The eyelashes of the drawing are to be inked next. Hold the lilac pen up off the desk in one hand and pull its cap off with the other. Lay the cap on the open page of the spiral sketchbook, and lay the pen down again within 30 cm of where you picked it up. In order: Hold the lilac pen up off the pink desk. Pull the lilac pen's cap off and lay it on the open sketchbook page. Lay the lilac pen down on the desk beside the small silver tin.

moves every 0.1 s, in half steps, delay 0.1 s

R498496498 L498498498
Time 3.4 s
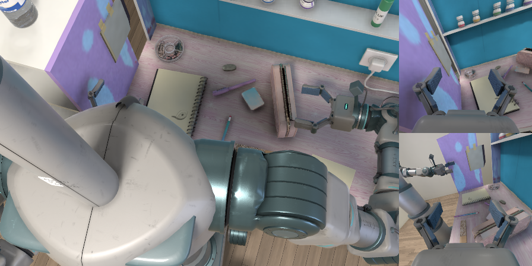C570 R543752355404507526527524593096e572718270 L434745364537507593587531463096e378717246

B496500494
B485501480
B472502463
R496494490 B463503450
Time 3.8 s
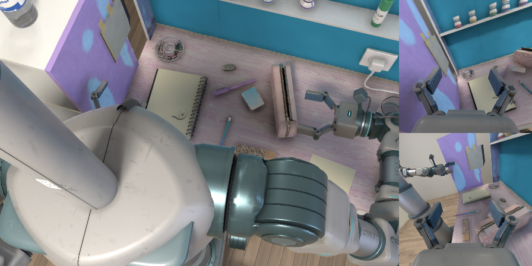C570 R546753345405507532532525591096e570718257 L438745361543507590585531457096e375717245

B458503443
B458503443
B463503451
L497500507 B474502465
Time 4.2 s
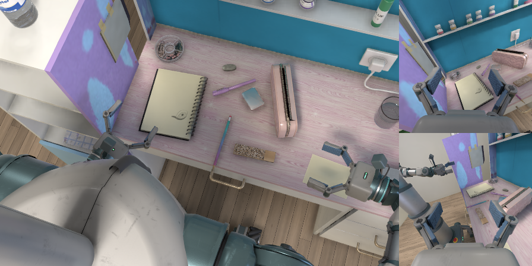C570 R551752311412507547547524585096e560718222 L447745344557506582577531444096e366717243

B488501483
hold
hold
hold
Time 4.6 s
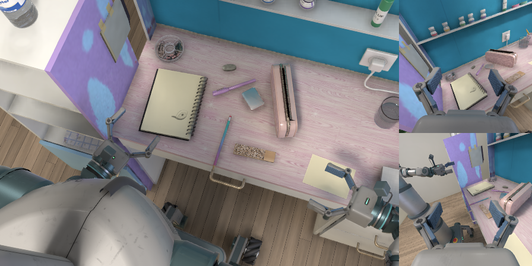C570 R551752306414507550550524583096e558718216 L448745343560507580575531442096e364717243

hold
hold
hold
hold
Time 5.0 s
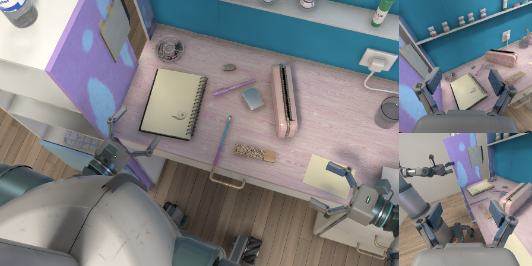C570 R551752306414507550550524583096e558718216 L448745343560507580575531442096e364717243

L501506512497502503479
L503516524491504506460
L511528539484506512462
L516538552479508517460
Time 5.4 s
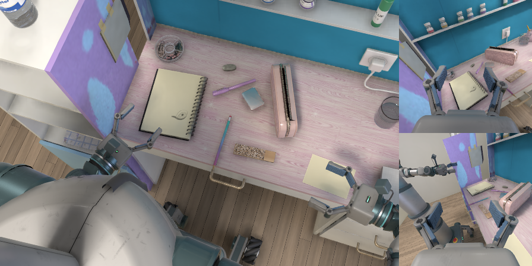C570 R551752306414507550550524583096e558718216 L450749348561515578572531437059e368720245

L520544561476510520475
L524548560474510522500
L526548558474510522500e566542555
L529548555472510521500e559536568
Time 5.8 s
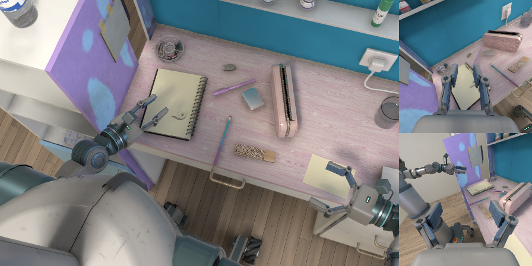C570 R551752306414507550550524583096e558718216 L456760361563538568561529427034e381730256

L533548552472508521500e558532575
L535548552474510522500
L536548549474510522500
L539546544474510522500
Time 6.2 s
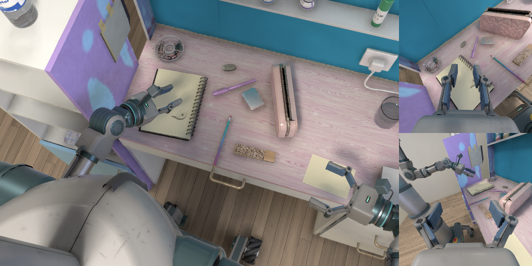C570 R551752306414507550550524583096e558718216 L464771373560560553551522417034e393736274

L542546541474510520500
L546546541474510520500
L548546538474510522500
L549544536474510522500
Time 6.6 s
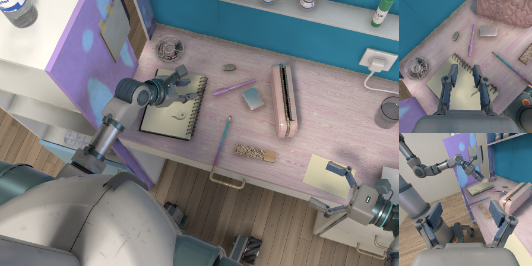C570 R551752306414507550550524583096e558718216 L477784383551580532540511409034e406735295

L550542531476510520500
L547536526477508518500
L535526519483506514500
L521516512490504509500
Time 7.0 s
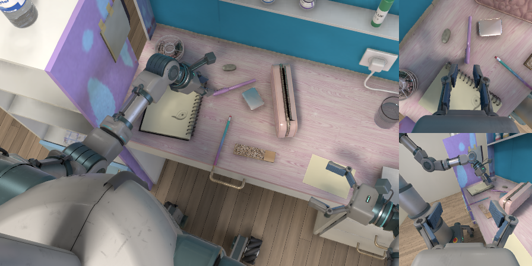C570 R551752306414507550550524583096e558718216 L487792389542589516534501406034e420729313

L509506502495502503500
hold
hold
hold
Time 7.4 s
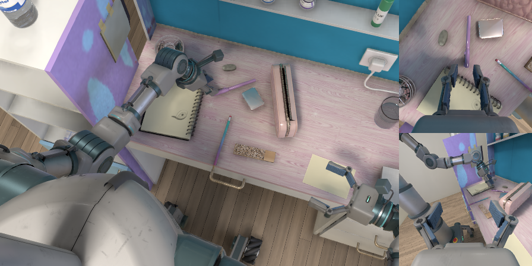C570 R551752306414507550550524583096e558718216 L488792389541590514533500406034e422727315

hold
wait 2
L498494499
hold
hold
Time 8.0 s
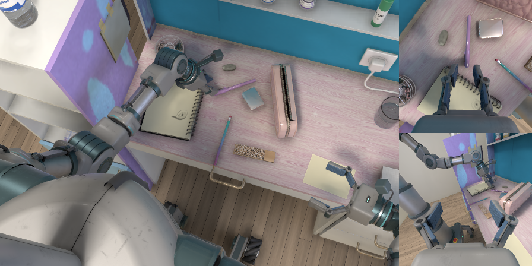C570 R551752306414507550550524583096e558718216 L488792389541590515533500406034e422727315

hold
L504508501
R496496501500500500480 L511520502
R494500508501498494500 L519532502
R488502519503496487460 L523538503500502502500
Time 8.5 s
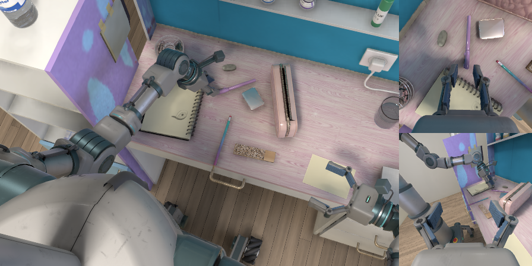C570 R551752306413507550550524583094e558718216 L490796389541590514533500406034e425725318

R481506533504494481500 L521534501
R474512545504492474463 L513524501
R471512552507490468500 L504512501
R469512554506490466500 L502504500500500498466
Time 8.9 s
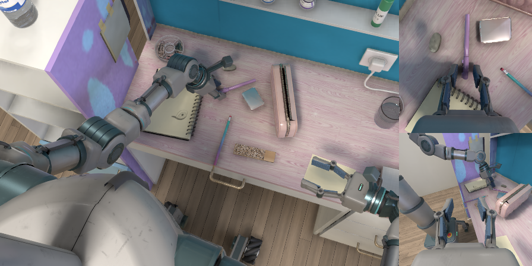C570 R547755315413520545548513587040e559719223 L494803390540590514532500405034e430721322

R470512556506492466500
R470512556506492466500 L498498499
R471512554506490466500
R474512555506490466500
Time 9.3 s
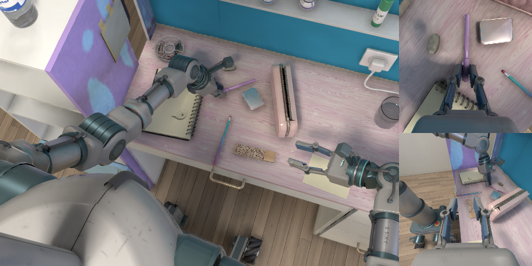C570 R540758328418540540543496590036e561719232 L495804390541590514532500405016e430720323

R474514555506490466500
R472514556506490466500
R472512556506492466500
R474512555506492466500
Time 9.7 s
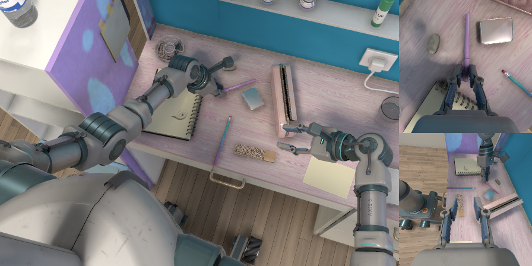C570 R535762341427558537532482593036e560719243 L495804390541590514532500405015e430721323

R474512555506490466500 L498492499
R474512557506490466500 L497484497
R474512557506490466500 L499470494
R474510555507492468500e475500559 L499456488500504500500e483512488
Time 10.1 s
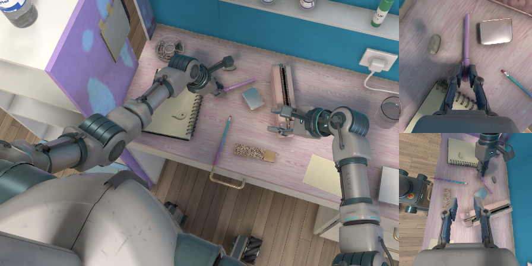C570 R529765354442574535519471594036e558718256 L494802390541590514532500405015e429722321

R474510555506492466500 L502440475498516499500
R474512555506490466500 L505432460493524497500
R476510555507490468500 L506434454493528497500
R479510550507492470500 L506440455493526497500
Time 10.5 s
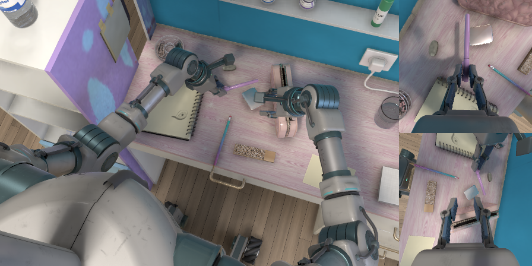C570 R524769367459585535503463593036e552717269 L495789384543590507520498402015e424726316

R484506539505494476500 L504454466493520497500
R489502523503496485500 L503468477496514499500
R494498510502498491500
R498498500 L499494496
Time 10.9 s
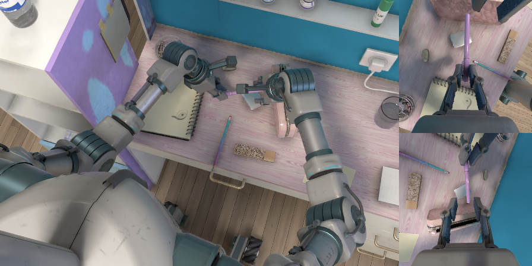C570 R521770374471589536493461592036e549716275 L496781378544590498507495400015e423727315

hold
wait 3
R497496497
hold
R497496497
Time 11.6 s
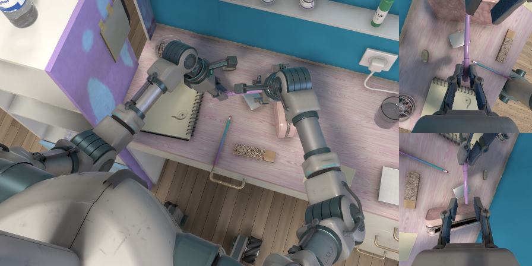C570 R521770374472589536493460592036e549716275 L496781378544590498507494400015e423727315

hold
hold
R492506502
R485516508500500502500
R478526513
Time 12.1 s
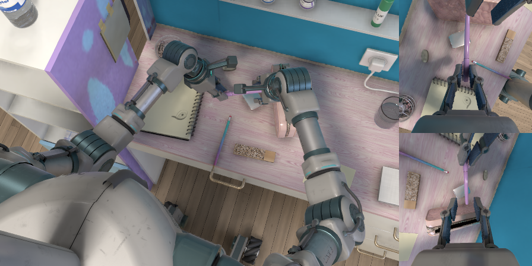C570 R520772375472589536493461592036e548716276 L496781378544590498507494400015e423727315

R476532514500498500500
R478528511
R488520509
R493512506
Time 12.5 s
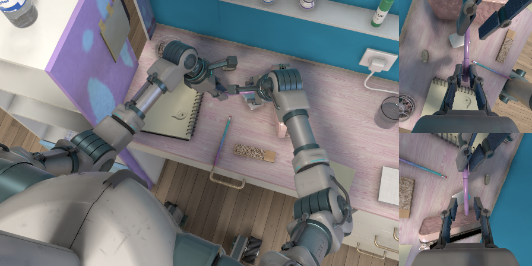C570 R515779378470589536492461592036e543716280 L496781378544590498507494400015e423727315

R496506501
hold
R498496499
R498496499500500500464
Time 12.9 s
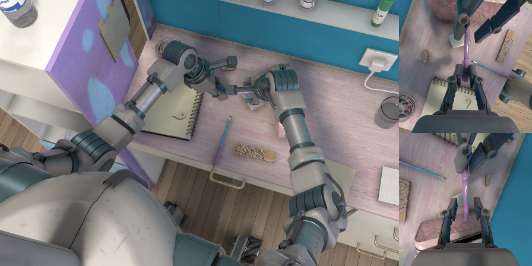C570 R515780379471589536493461592036e542716281 L496781378544590498507494400015e423727315

hold
hold
hold
hold
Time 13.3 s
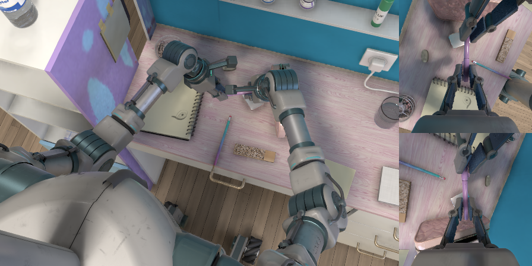C570 R515780379471589536493461592010e542716281 L496781378544590498507494400015e423727315

hold
hold
L495496497
L493496497
L489496496
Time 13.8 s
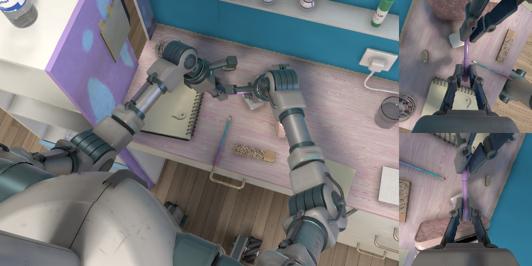C570 R515780379470589535492461592009e542716281 L496781377544590498507495400015e423727314

L481496496
L472498496
L462498496
L448500496
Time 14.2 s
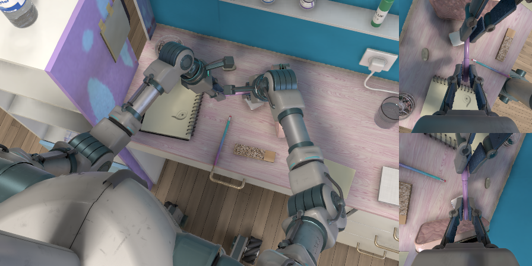C570 R513780378469588535492461592009e541716281 L494780377546589499507495400015e420728313

R520498499501504496500 L435500495
L458494495
L474496496
L487498497
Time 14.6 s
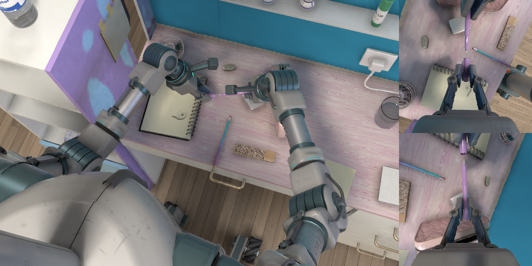C570 R515780379471588536493460592009e542716280 L483780376544590498507495400015e413730311

hold
hold
hold
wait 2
L501496498
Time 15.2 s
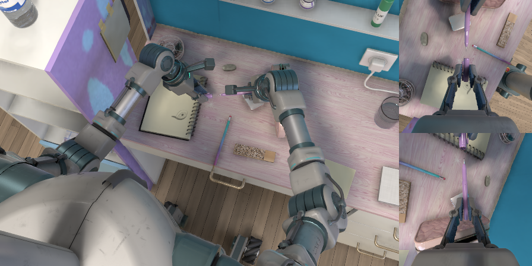C570 R515780379471589536493460592009e542716280 L482780376544590498507494400015e413731310

hold
hold
hold
R499500496498504500500 L494502501500496500500
R499502494496508501500 L487506505500490500500
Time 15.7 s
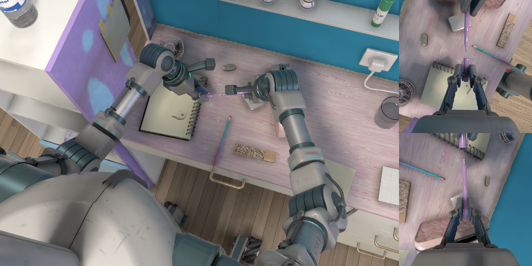C570 R515780379471589536493461592009e542716281 L483780376544590498507494400015e413731310

R498506492495516503500 L474512510502480500500
R500508490493522504500 L464514512504474501500e482508486
R499510486493526504500 L457516516504470501500
R496512484491528504500e484514491 L453514519502466501500
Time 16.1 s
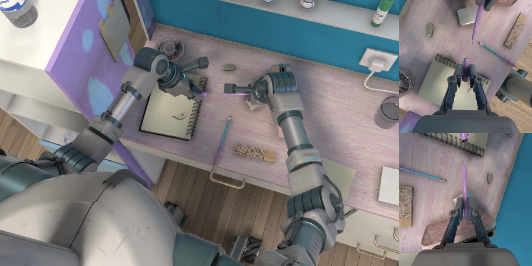C570 R515783377473590535507465593009e540718279 L476784379544590507523496403015e410732307

R498512484491528504500e482512494 L453516519502466501500
R498510484491528504500 L455518521504466501500
R496510484491528504500 L457520518504466501500
R496510484489528505500 L462524515503468503500
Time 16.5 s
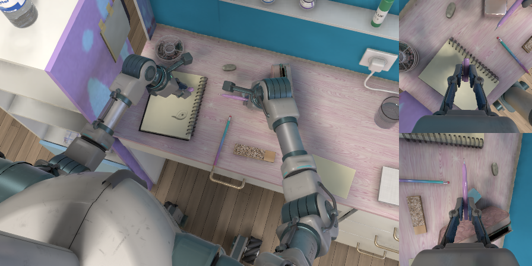C570 R515786374477591534528473592009e537721277 L466788384540590519548497412015e408734302

R498510484489530505500 L470532513503470503500
R500510484491530504500 L478538509504472501500
R498510484491528504500 L484534504502484501500
R498510484491528504500 L494524499
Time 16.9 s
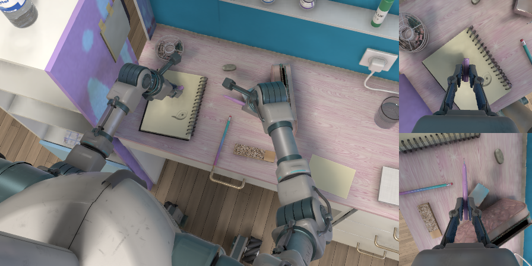C570 R514789371481593532549481585009e535722275 L460796387534590528565499424015e410734299

R498512484491528504500 L498514500
R499514486491528504500 L500508498500500500517
R497514486489528505500e497498507
R499516486489528505500e504494509 L500498498
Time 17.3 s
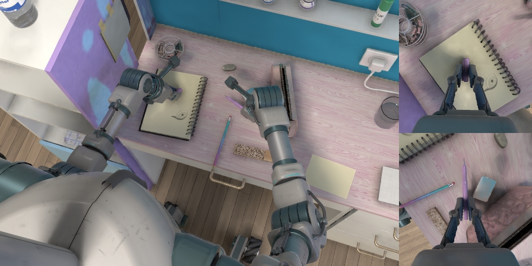C570 R514793368484595528569491572009e533723275 L460800387533590528566500425025e410734300

R501518487491528504500e498496509
R500520490491528504500e494496512
R498522490493524504500e497494513
R500526492495520503500 L500496498
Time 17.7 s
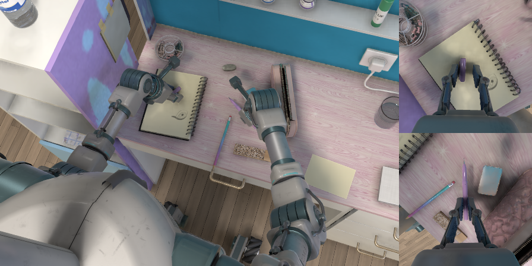C570 R514797366486596524582498558009e533723276 L460800387533590528566500425032e410734300

R501524494497512503500 L499492496
R499518494 L497486495
R499510496 L496470491e488502493
R500506498500498500523 L495452487502500500518
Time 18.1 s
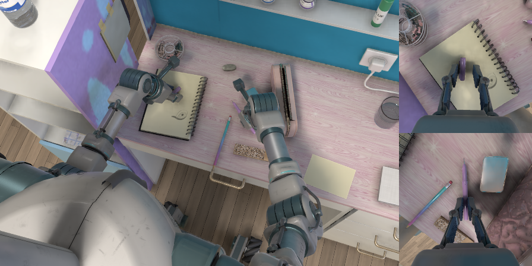C570 R514803365486596523586500552009e531722277 L459797386533590529566500425032e409734298

L500434482
L508424480e513502478
L509434484e528500481
L504456489e524500490
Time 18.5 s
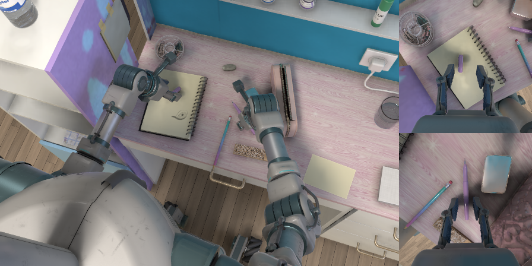C570 R513804365486596523585500552032e531722278 L459784383533590529566500425050e410735293

L503478493
hold
R499492496
R501484496
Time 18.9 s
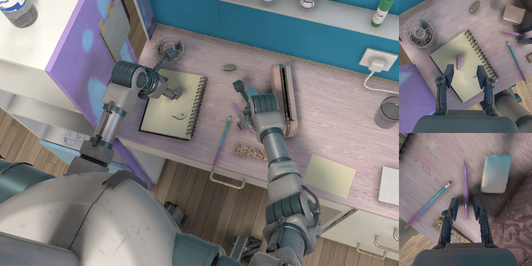C570 R514803365486596523585500552032e531722278 L460780382533590529566500425050e412735292

R504468493
R504450489500500500518
R504432489
R506420488 L500496498
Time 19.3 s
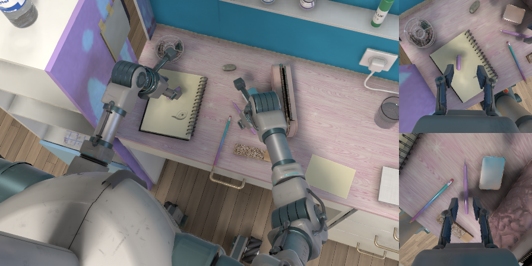C570 R514795364486596523585500552037e536723273 L460780382533590529566500425050e412735292

R504432493
R503454495
R501474498
hold
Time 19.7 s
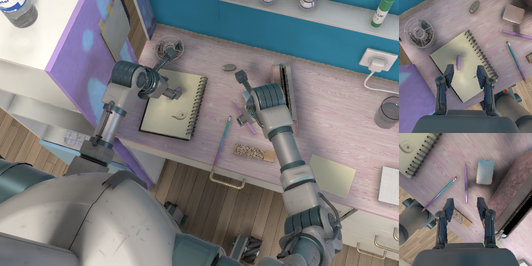C570 R515783362486596523585500552050e541722271 L460780382533590529566500425050e412735292

hold
hold
hold
hold
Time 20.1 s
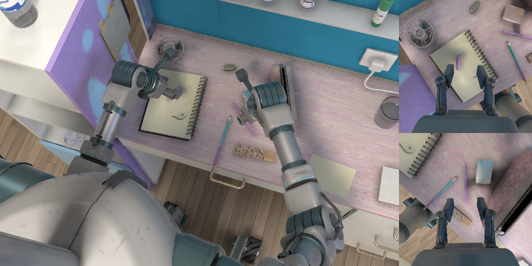C570 R515783362486596523585500552050e541722272 L460780382533590529566500425050e412735292

hold
hold
hold
hold
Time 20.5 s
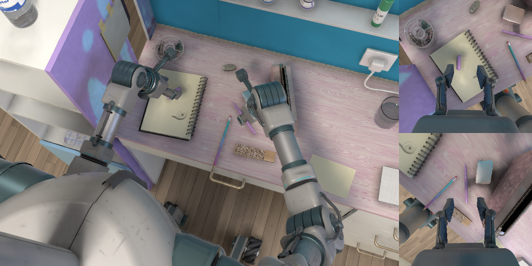C570 R515783362486596523585500552050e541722272 L460780382533590529566500425050e412735292

done
